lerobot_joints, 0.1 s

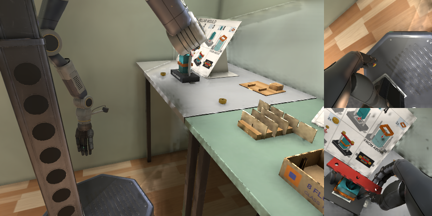R joints 0 44 -57 86 3 -94 69, 522 23 955, 2 6 -100, 97 -24 0, 16, tips 16 30 124, 24 62 125, 7 61 125, -10 42 56, -22 41 51. L joints 12 -21 5 39 16 -29 53, 42 153 495, -16 -71 -69, 2 -70 72, 96, tips 15 12 123, 21 -106 124, 4 -106 125, -13 -107 122, -28 -104 102. Torso joints 652. Base. Camera -111 -699 1109, 50 75 -43, 84 -55 1
{"right_j1.pos": 0.3, "right_j2.pos": 43.9, "right_j3.pos": -56.6, "right_j4.pos": 85.7, "right_j5.pos": 2.7, "right_j6.pos": -93.7, "right_j7.pos": 69.2, "right_grip.pos": 17, "right_thumb_x.pos": 15.7, "right_thumb_y.pos": 30.3, "right_thumb_z.pos": 124.1, "right_index_x.pos": 23.6, "right_index_y.pos": 61.8, "right_index_z.pos": 125.2, "right_middle_x.pos": 7.1, "right_middle_y.pos": 61.4, "right_middle_z.pos": 124.8, "right_ring_x.pos": -10.2, "right_ring_y.pos": 42.1, "right_ring_z.pos": 56.1, "right_little_x.pos": -21.7, "right_little_y.pos": 41.4, "right_little_z.pos": 50.8, "left_j1.pos": 11.9, "left_j2.pos": -21.1, "left_j3.pos": 4.9, "left_j4.pos": 39.0, "left_j5.pos": 16.0, "left_j6.pos": -28.9, "left_j7.pos": 53.4, "left_grip.pos": 100, "left_thumb_x.pos": 15.0, "left_thumb_y.pos": 12.0, "left_thumb_z.pos": 123.1, "left_index_x.pos": 21.1, "left_index_y.pos": -105.7, "left_index_z.pos": 124.2, "left_middle_x.pos": 4.0, "left_middle_y.pos": -106.2, "left_middle_z.pos": 125.3, "left_ring_x.pos": -12.6, "left_ring_y.pos": -106.9, "left_ring_z.pos": 121.5, "left_little_x.pos": -28.2, "left_little_y.pos": -104.4, "left_little_z.pos": 102.2, "t1.pos": 651.7, "forward.pos": 0.0, "left.pos": 0.0, "turn_left.pos": 0.0}

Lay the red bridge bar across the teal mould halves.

{"right_j1.pos": 0.5, "right_j2.pos": 43.5, "right_j3.pos": -56.8, "right_j4.pos": 85.6, "right_j5.pos": 2.5, "right_j6.pos": -93.3, "right_j7.pos": 69.2, "right_grip.pos": 1, "right_thumb_x.pos": 17.4, "right_thumb_y.pos": 53.8, "right_thumb_z.pos": 115.2, "right_index_x.pos": 21.4, "right_index_y.pos": 48.0, "right_index_z.pos": 120.2, "right_middle_x.pos": 6.0, "right_middle_y.pos": 49.7, "right_middle_z.pos": 119.9, "right_ring_x.pos": -10.0, "right_ring_y.pos": 41.5, "right_ring_z.pos": 56.3, "right_little_x.pos": -21.1, "right_little_y.pos": 40.6, "right_little_z.pos": 51.2, "left_j1.pos": 11.9, "left_j2.pos": -21.1, "left_j3.pos": 4.9, "left_j4.pos": 39.0, "left_j5.pos": 16.0, "left_j6.pos": -28.9, "left_j7.pos": 53.4, "left_grip.pos": 100, "left_thumb_x.pos": 15.0, "left_thumb_y.pos": 12.0, "left_thumb_z.pos": 123.1, "left_index_x.pos": 21.1, "left_index_y.pos": -105.7, "left_index_z.pos": 124.2, "left_middle_x.pos": 4.0, "left_middle_y.pos": -106.2, "left_middle_z.pos": 125.3, "left_ring_x.pos": -12.6, "left_ring_y.pos": -106.9, "left_ring_z.pos": 121.5, "left_little_x.pos": -28.2, "left_little_y.pos": -104.4, "left_little_z.pos": 102.2, "t1.pos": 651.8, "forward.pos": 0.0, "left.pos": 0.1, "turn_left.pos": 0.0}
